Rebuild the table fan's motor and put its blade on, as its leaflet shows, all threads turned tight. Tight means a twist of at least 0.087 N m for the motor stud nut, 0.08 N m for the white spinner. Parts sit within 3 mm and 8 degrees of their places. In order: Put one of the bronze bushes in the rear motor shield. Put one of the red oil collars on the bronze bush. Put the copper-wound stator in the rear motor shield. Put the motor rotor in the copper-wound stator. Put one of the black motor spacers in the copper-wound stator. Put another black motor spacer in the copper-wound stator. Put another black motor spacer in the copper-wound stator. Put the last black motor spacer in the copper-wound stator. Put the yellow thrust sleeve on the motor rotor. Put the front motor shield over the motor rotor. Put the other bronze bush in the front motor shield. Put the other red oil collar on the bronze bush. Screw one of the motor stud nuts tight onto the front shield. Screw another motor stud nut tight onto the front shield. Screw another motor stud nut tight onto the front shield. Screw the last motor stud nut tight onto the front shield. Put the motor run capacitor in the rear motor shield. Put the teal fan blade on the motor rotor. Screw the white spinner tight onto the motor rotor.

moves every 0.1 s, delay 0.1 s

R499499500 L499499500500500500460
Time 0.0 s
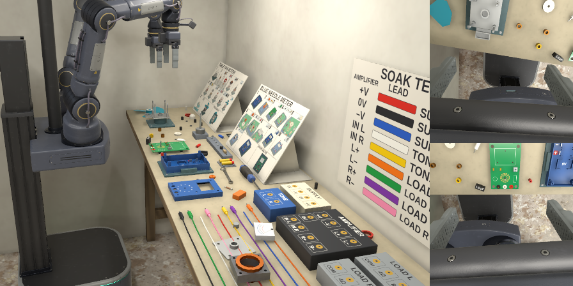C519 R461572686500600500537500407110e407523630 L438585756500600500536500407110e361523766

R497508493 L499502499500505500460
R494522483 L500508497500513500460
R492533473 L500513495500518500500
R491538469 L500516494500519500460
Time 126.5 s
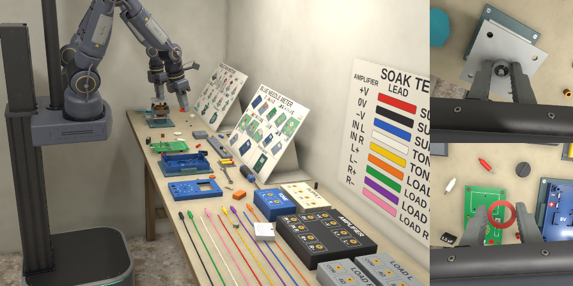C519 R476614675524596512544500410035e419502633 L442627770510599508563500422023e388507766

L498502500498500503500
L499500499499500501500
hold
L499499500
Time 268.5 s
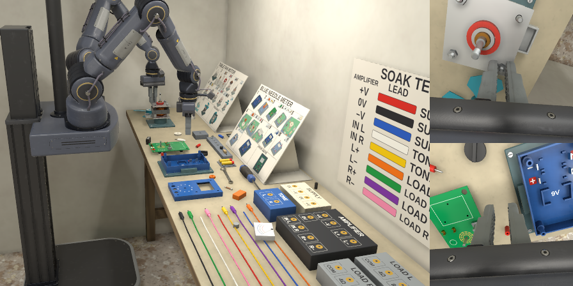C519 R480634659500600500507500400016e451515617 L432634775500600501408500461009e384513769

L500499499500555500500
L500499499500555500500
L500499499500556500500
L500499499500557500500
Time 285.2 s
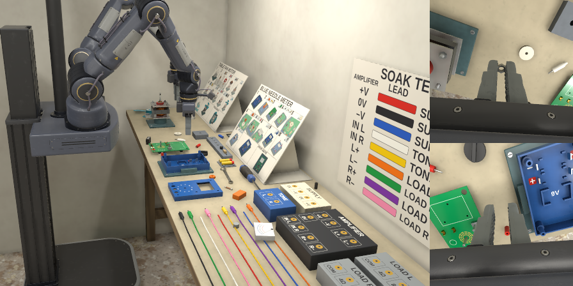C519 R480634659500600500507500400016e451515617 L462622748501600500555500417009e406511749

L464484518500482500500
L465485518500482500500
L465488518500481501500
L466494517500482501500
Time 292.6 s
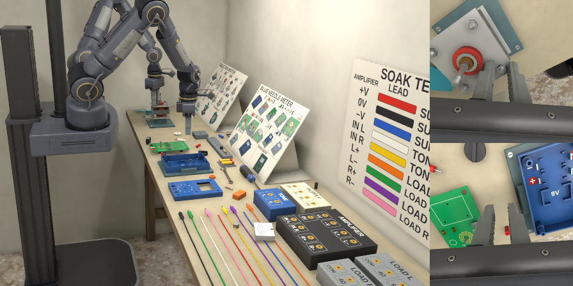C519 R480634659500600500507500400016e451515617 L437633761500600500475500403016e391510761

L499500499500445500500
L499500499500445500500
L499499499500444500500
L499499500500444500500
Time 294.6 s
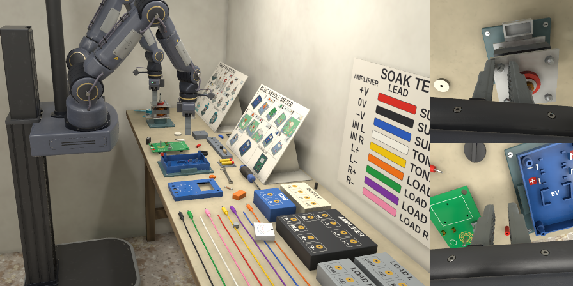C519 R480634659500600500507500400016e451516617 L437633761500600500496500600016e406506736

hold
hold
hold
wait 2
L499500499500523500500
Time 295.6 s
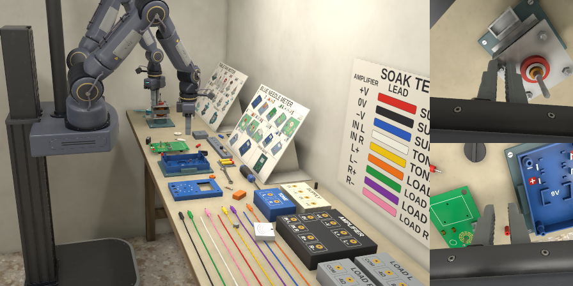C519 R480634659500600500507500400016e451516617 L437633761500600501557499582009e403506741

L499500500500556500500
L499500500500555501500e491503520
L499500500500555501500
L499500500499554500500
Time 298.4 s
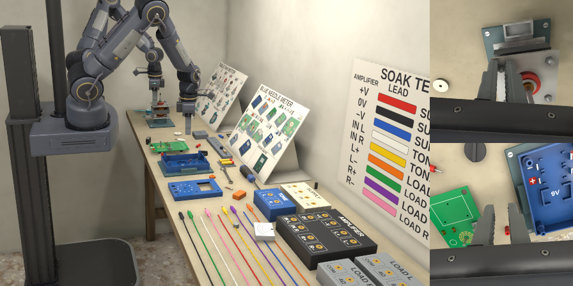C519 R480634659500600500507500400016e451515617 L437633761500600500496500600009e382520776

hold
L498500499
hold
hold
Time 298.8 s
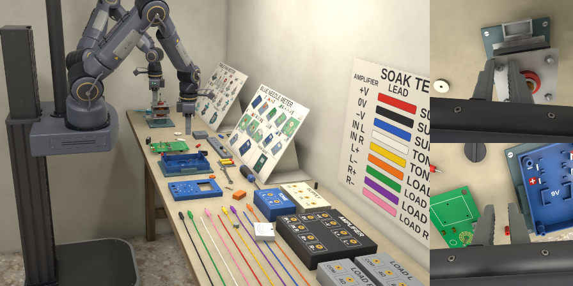C519 R480634659500600500507500400016e451515617 L437633761500600500496500600016e382520776

hold
L499499499500476500500
L499499499500453500500
L500499499500446499500
L500499499500444499500
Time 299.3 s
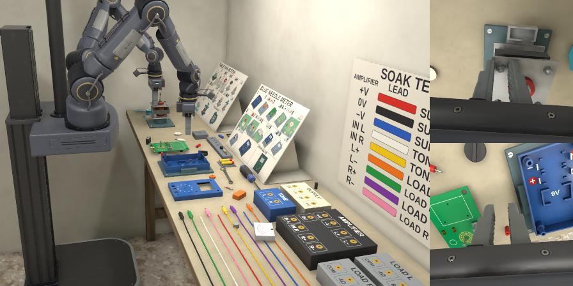C519 R480634659500600500507500400016e451515617 L436633761500600500463500593016e383518775

L499499499500444500500
L499499500500445500500e505496493
L499500500500445500500
L499500499500444500500
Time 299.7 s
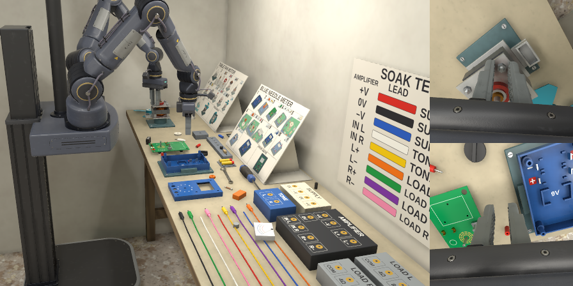C519 R480634659500600500507500400016e451515617 L437633761500600500406500535016e386515771

L499499499501444500500
L499499499500445500500
L499499499500445500500
L499499500500445500500
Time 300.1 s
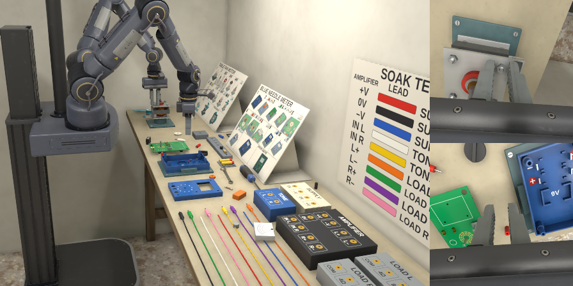C519 R480634659500600500507500400016e451515617 L437633761500600500412500453016e388513766

L500499500500444500500
L499499499500445500500
L499499499500444500500
L499500499500445500500
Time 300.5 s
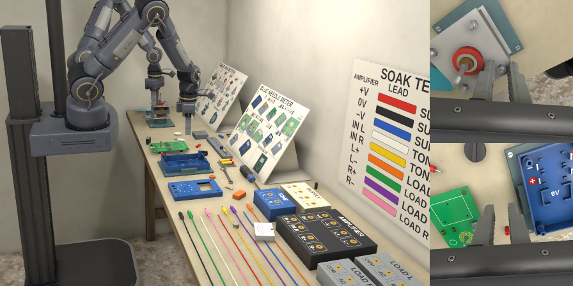C519 R480634659500600500507500400016e451515617 L437633761500600500476500403016e391510761

L499500500500445500500
L499499500500445500500
L500499499501445500500e506497490
L499499499501445500500
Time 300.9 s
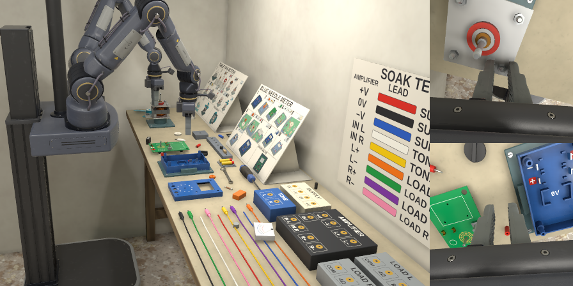C519 R480634659500600500507500400016e451515617 L437633761500600500556500417016e394508756

L499500499500445500500
L499500499500446499500
L499499500500445499500
L499499500500445500500
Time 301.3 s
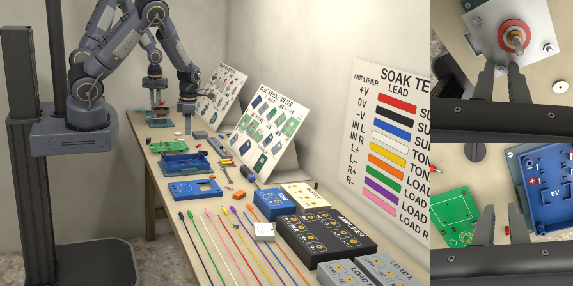C519 R480634659500600500507500400016e451515617 L437633761500600500599500486016e397507751

L499499499500444500500
L499499499500444500500
L499499499500445500500
L500500500500445500500
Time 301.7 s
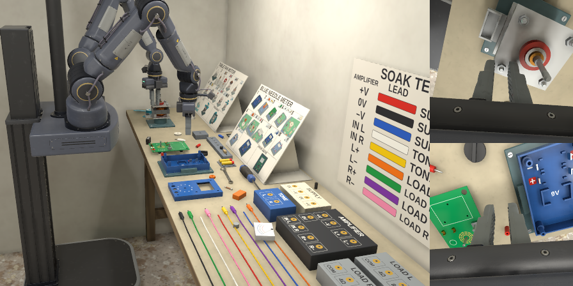C519 R480634659500600500507500400016e451515617 L436633761500600500577500564016e401506745

L500500500501445500500
L499499500501448500500
L499499499500468499500
hold
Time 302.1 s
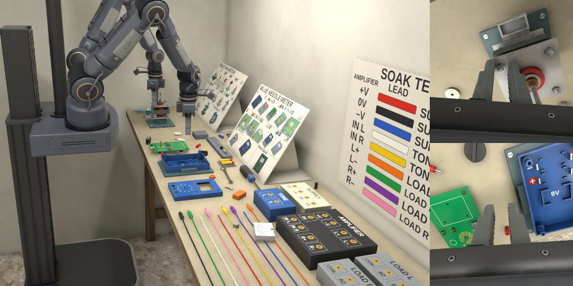C519 R480634659500600500507500400016e451515617 L437633761500600500505500600016e406506737

L499500500500499500500
L499499500500500500484
hold
hold
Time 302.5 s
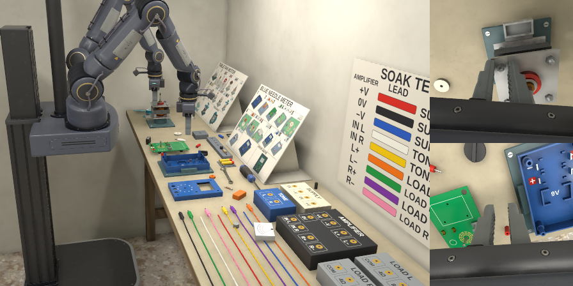C519 R480634659500600500507500400016e451515617 L437633761500600500495500600016e407506736

hold
hold
hold
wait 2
L499500499500523500500e496500510
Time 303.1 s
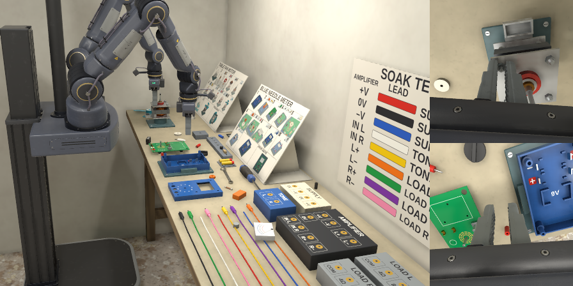C519 R480634659500600500507500400016e451515617 L437633761500600500496500600009e406506736

L499500499500547500500
L499500500500556500500
L499500500500556500500
L499500500500555500500
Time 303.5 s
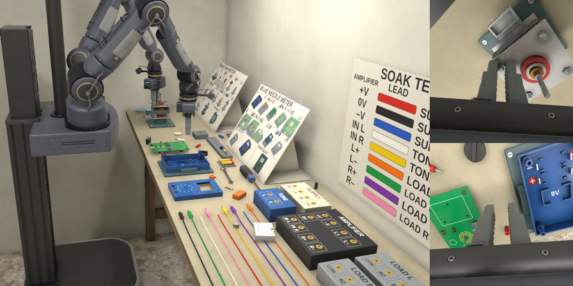C519 R480634659500600500507500400016e451515617 L437633761500600500558500581009e403506742

L499500500500555500500
L499500500500556500500
L499500500500554500500
L499500500500555500500e492504517
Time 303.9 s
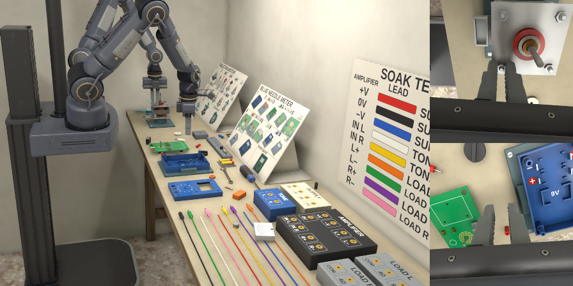C519 R480634659500600500507500400016e451515617 L437633761500600500599500512009e399506748

L500500500500555500500
L500500500500556500500
L500500500500555500500
L500500500500554500500
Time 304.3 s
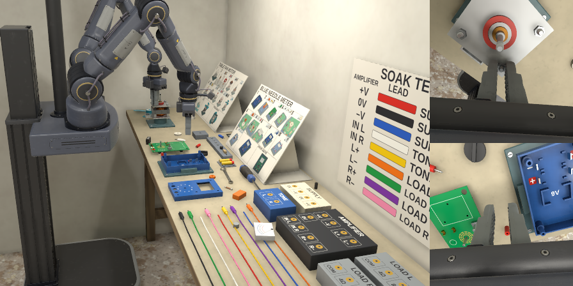C519 R480634659500600500507500400016e451515617 L436633761500600500575500434009e395508755

L500500500500555500500
L500500500500556500500
L500500500500555500500
L500500500500555500500
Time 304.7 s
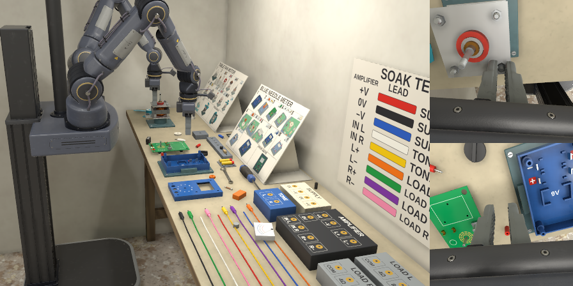C519 R480634659500600500507500400016e451515617 L436633761500600500501500400009e392510760

L500500500500555500500
L500500499500555500500
L500500499500555500500
L500500499500556499500
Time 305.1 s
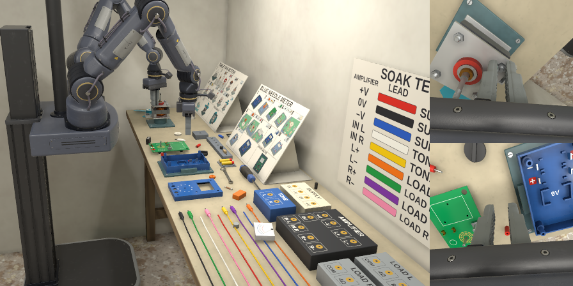C519 R480634659500600500507500400016e451515617 L436633761499600501427500432009e390512764

L500500499499555500500
L500500499500555500500e493509513
L500500499500555500500
L500500499500555500500
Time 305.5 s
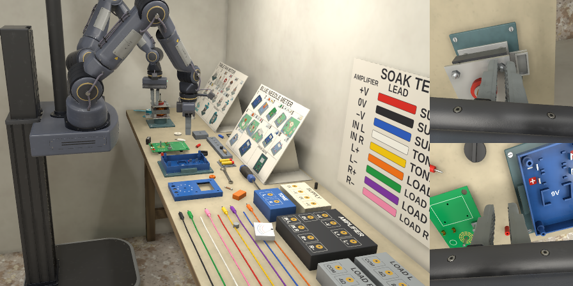C519 R480634659500600500507500400016e451516617 L436633761500600501400500508009e387515769

L499500499499556500500
L499500499499557500500
L499500499500556500500
L499500499500556500500
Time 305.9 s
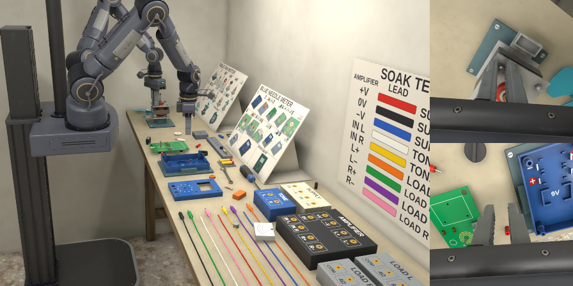C519 R480634659500600500507500400016e451516617 L437633761500600500440500580009e384518773

L499500499500551500510
L499500499500533500507
hold
hold
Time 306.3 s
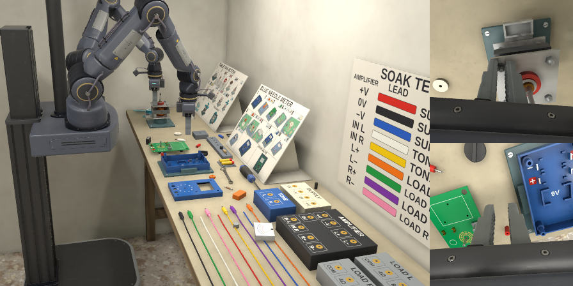C519 R480634659500600500507500400016e451516617 L437633761500600501496499600009e382520776

hold
hold
L499499500500500500500
hold
hold
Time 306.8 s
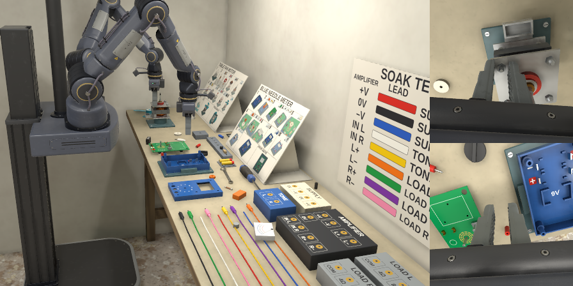C519 R480634659500600500507500400016e451516617 L436633761500600500496500600016e382520776

hold
L500499499500477500500
L499499499500453500500
L499499499500445499500
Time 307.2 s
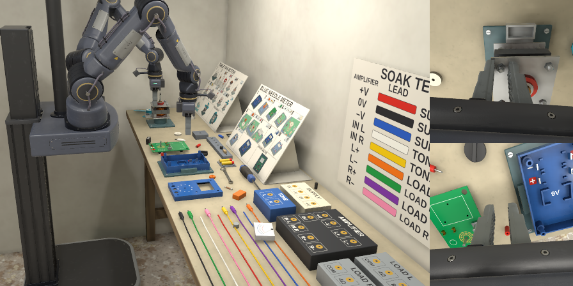C519 R480634659500600500507500400016e451516617 L437633761500600500472500596016e383520776

L499499499500445500500
L499500499500445500500e506495494
L500499500501445500500
L499499500500445500500
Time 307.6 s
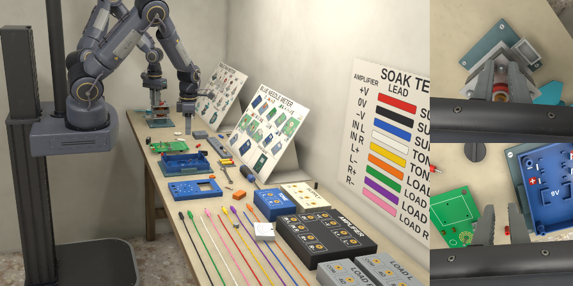C519 R480634659500600500507500400016e451515617 L436633761500600500410500543016e385517772

L499499499500446500500
L499499499500445500500
L499500499500444500500
L499500499501445500500
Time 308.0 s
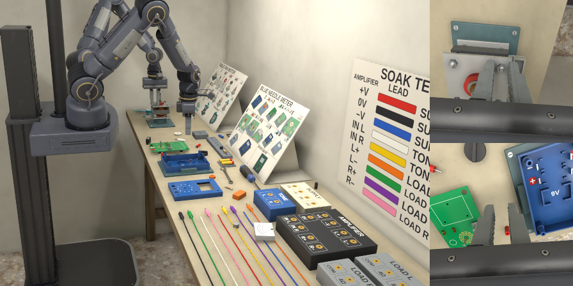C519 R480634659500600500507500400016e451515617 L436633761500600500407500463016e388514768

L500499499501444500500
L500499500500446500500
L499499500500445499500
L499499499500444500500
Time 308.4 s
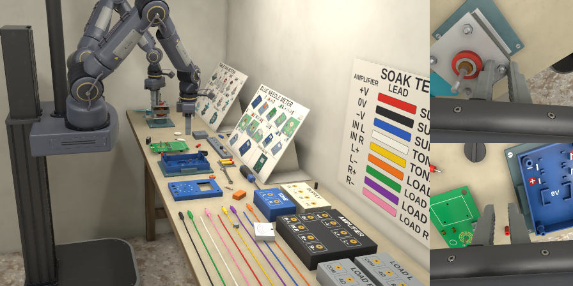C519 R480634659500600500507500400016e451515617 L437633761500600500465500406016e391511763

L499499499500444500500
L499500500500445500500e505498492
L499499499500444500500
L499499499500444500500
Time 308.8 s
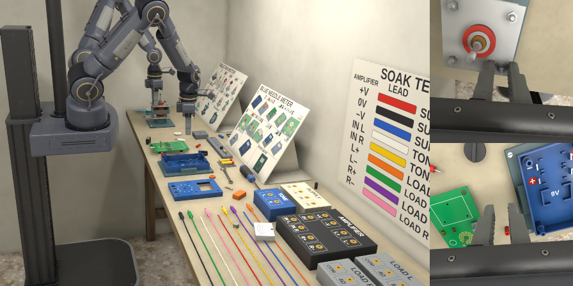C519 R480634659500600500507500400016e451515617 L436634761500600500547500412016e393509759

L499499499501445500500
L499500500501445500500
L499499500500445499500
L499499500500444499500
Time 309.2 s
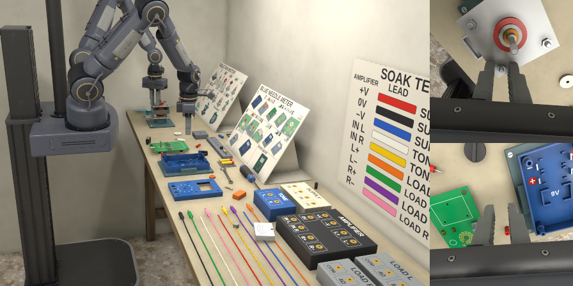C519 R480634659500600500507500400016e451516617 L437633761500600501597500476016e396508753

L499500499500445500500
L500500499500445500500
L500499499500446500500
L499499500500444500500
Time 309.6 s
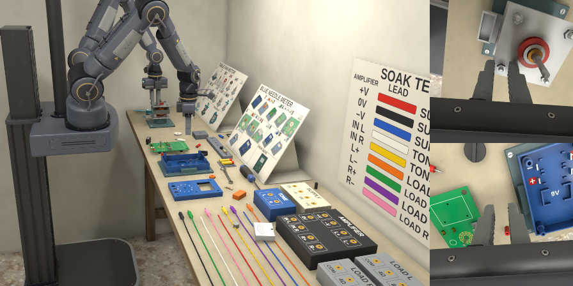C519 R480634659500600500507500400016e451516617 L437633761500600500583500556016e400507747

L499500500500446500500e509499486
L499499500501444500500
L499499499501448500500
L499499499500469499500
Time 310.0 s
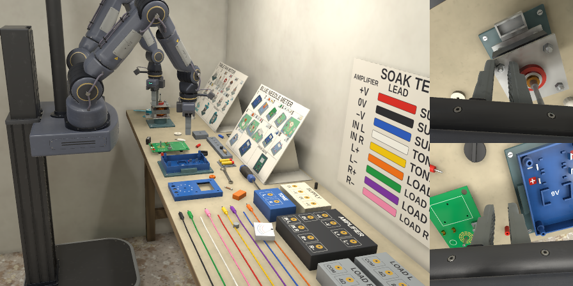C519 R480634659500600500507500400016e451516617 L437633761500600500514500599016e405506740

hold
L499500500500498500500
L499500499500500500484
hold
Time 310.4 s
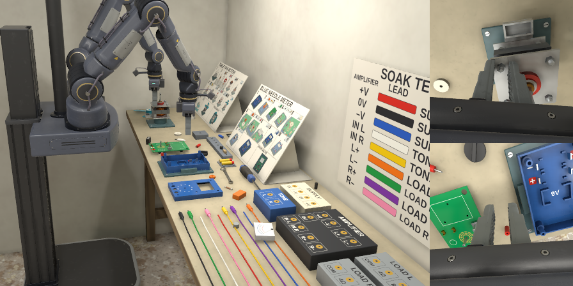C519 R480634659500600500507500400016e451516617 L437633761500600500495500600016e406506737

hold
hold
hold
hold
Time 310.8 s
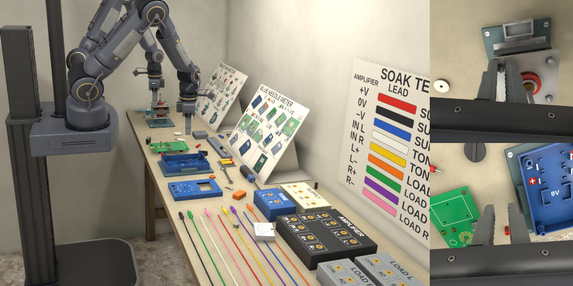C519 R480634659500600500507500400016e451516617 L437633761500600500496500600009e406506737

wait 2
L499499499500523500500
L499499499500547501500
L499499500500555501500
L499499500500555500500
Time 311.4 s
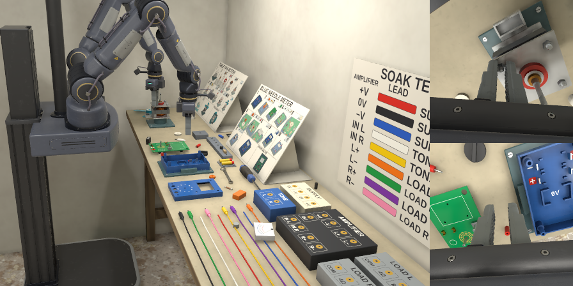C519 R480634659500600500507500400016e451516617 L437633761500600501539500592009e405506740

L499499500499556500500e489501521
L499499500499556500500
L499499500500556500500
L499499500500555500500
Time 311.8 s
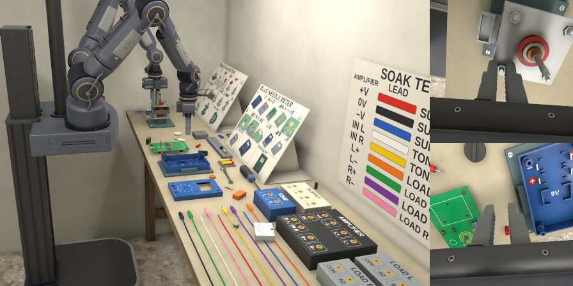C519 R480634659500600500507500400016e451515617 L437633761500600500595500532009e400507747

L500499500500555500500
L500499500500555500500
L500499500500556500500
L500499500500555500500
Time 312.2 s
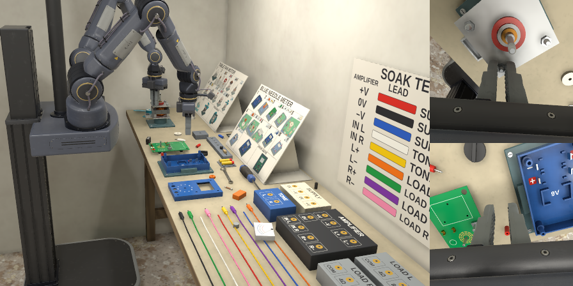C519 R480634659500600500507500400016e451515617 L436633761500600500587500451009e396508753

L500499500500556500500
L500499500500555500500
L500499500500555500500
L500499500500555500500e492506514
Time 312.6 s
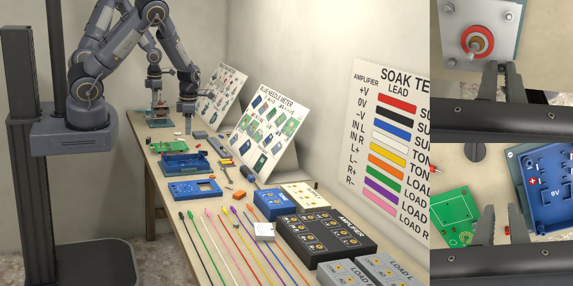C519 R480634659500600500507500400016e451515617 L436633761500600500522500403009e393509759

L500499500500555500500
L500499500500555500500
L500499499500556500500
L500499499500555500500
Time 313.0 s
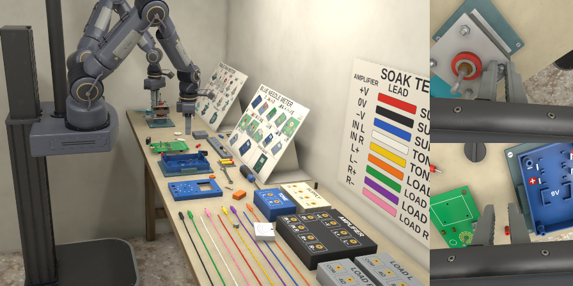C519 R480634659500600500507500400016e451516617 L436634761500600500443500418009e390512764

L500499499500555500500
L500499499500556500500
L500499499499555500500
L500499499499555500500
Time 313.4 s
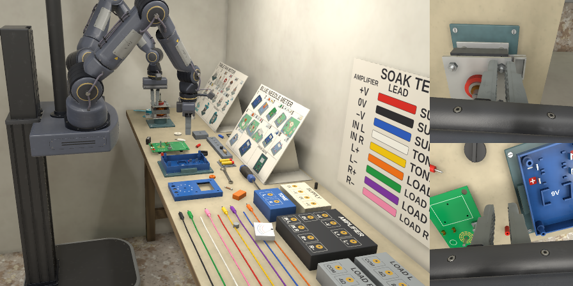C519 R480634659500600500507500400016e451516617 L436634761500600501401500488009e388514768

L500499499500556500500
L500499499500557499500
L499499499500555500500
L499499499500556500500e494510513
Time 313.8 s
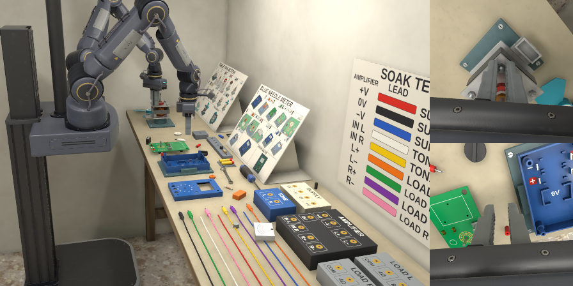C519 R480634659500600500507500400016e451516617 L437634761500600500425500566009e385517772

L499499499500555500500
L499499500500552500510
L499499500500533500507
hold
